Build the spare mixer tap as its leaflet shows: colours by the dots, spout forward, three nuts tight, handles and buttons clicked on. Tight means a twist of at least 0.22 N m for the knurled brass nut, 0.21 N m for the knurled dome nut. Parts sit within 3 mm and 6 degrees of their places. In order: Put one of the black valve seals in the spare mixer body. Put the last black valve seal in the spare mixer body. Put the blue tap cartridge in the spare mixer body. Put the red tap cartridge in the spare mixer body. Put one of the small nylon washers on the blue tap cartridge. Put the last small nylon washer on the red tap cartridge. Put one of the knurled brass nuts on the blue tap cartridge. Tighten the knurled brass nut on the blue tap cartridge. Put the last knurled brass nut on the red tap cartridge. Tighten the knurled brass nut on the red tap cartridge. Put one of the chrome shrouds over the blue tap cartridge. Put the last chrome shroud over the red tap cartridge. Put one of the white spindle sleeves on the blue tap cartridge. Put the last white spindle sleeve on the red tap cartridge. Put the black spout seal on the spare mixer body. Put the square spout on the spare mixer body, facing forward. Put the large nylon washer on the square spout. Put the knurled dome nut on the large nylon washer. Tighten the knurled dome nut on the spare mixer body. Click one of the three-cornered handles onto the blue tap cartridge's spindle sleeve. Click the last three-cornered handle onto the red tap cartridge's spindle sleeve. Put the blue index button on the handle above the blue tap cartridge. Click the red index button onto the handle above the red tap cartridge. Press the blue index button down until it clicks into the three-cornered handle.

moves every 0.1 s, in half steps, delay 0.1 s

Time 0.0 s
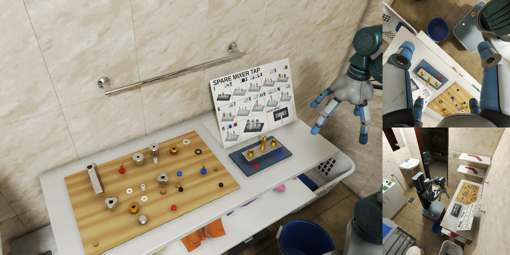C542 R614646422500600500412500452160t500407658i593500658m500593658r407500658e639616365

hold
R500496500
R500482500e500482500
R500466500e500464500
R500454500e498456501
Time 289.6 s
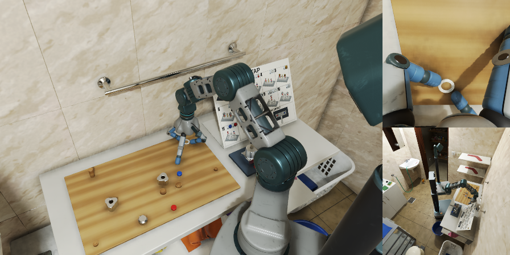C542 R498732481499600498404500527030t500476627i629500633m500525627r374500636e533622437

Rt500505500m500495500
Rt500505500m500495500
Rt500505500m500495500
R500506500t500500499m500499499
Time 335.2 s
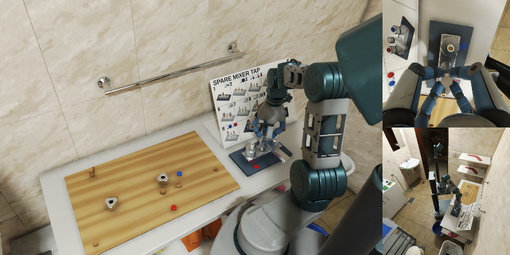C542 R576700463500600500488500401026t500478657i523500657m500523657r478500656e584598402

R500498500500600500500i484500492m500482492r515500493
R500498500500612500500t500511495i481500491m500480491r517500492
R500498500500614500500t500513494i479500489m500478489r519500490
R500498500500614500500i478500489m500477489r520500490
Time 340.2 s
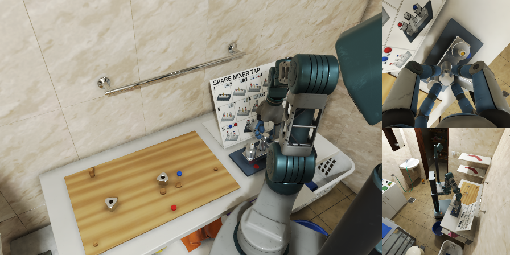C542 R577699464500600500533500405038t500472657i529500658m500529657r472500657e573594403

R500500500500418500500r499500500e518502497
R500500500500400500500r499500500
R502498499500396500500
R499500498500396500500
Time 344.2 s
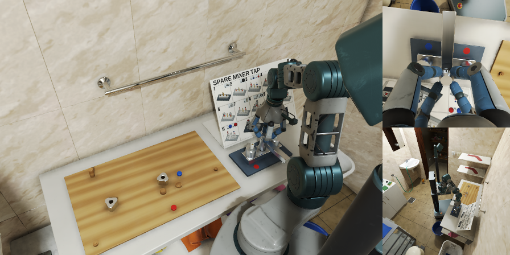C542 R577700463500600500401500515029t500476657i525500658m500524658r476500657e584597402

R498500501500522500500t500501500i496500499m500498499r501500500
R500500500500564500500t500507497i487500495m500489495r508500496
R500500500500594500500t500513494i480500491m500482491r515500492e500500500
R500500500500602500500t500516492i475500487m500477488r522500488
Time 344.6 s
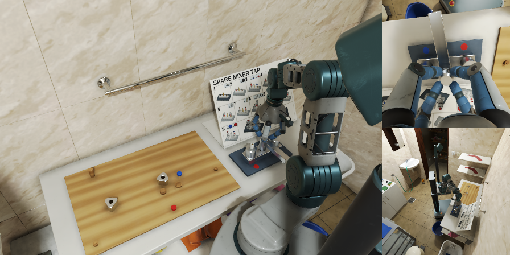C542 R577700464500600500410500544027t500476657i524500658m500522657r478500657e583597402

R500500500500604500500i476500488r521500489
R499498498500606500500
R497498500500604500500
R497498500498604501500
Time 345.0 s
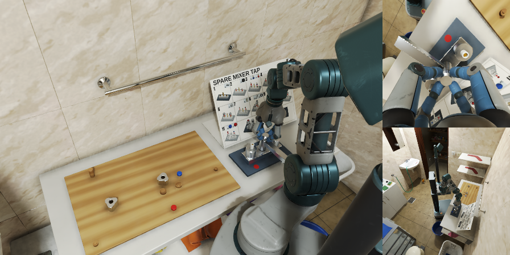C542 R577700463500600500466500594026t500477657i523500657m500522657r478500657e582597402

R497498500498604501500e498500501
R497498500500604500500
R497498500500604500500
R498498501500604500500
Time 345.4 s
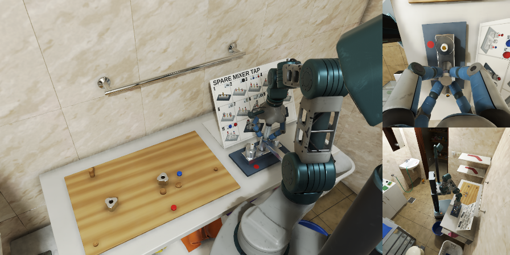C542 R577700463500600500541500591026t500477657i523500657m500522657r478500657e581596403

R498498501500604500500
R497498502502604499500
R497498502502604499500e496498498
R497496502501604502500
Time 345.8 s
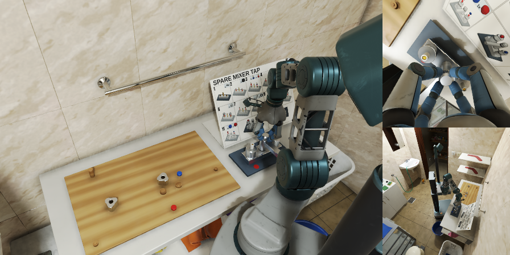C542 R577700463501600500593500537026t500477657i523500657m500522657r478500657e579596403

R497496502501604502500
R497498502500604500500
R497498502502604499500
R498496504502604499500
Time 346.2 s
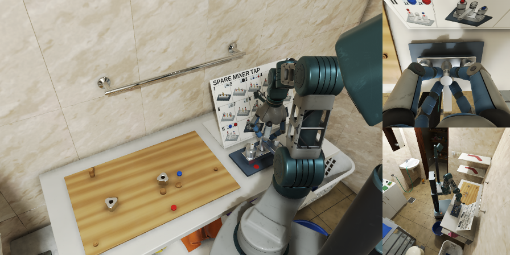C542 R577700463500600499593500463026t500477657i523500657m500522657r478500657e577595403

R498496504500604500500e491498501
R498498504500604500500
R500496503502582499500
R500496503502542499500
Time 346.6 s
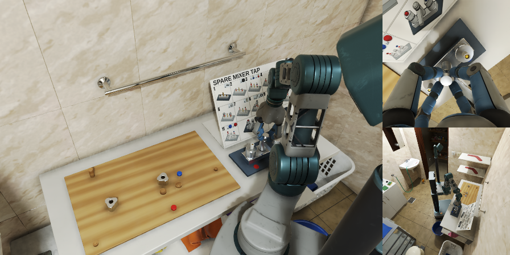C542 R577700463500600499542499409026t500477657i523500658m500522657r478500657e575595404

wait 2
Rt500511495i482499491m501483492r515499492
Rt500504499i494500498m500494498r505500498
Rt500499500i501500500m500501500r499500500
Rt500497500i503500500m500503500r497500500
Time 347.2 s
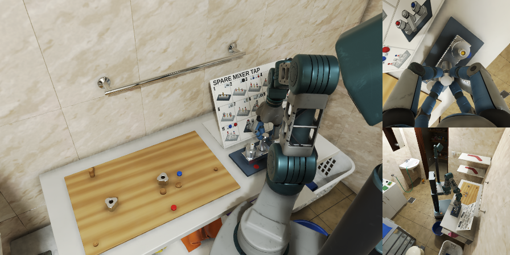C542 R576700463500600500533500405027t500477657i524500658m500522657r478500657e574595403

R500498503t500495500i505500500m500504500r495500500
Rt500494500i506500499m500506499r493500500
Rt500496500i504500499m500506499r495500500
Rm500503499
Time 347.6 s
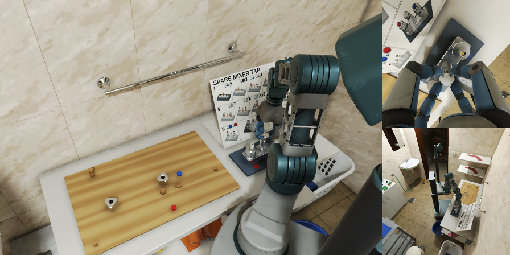C542 R576700463500600500533500405037t500472657i529500658m500527658r473500657e574595403

R500500500500492500500m500501500
R500500500500454500500
R500500500500412500500
R500500500500392500500
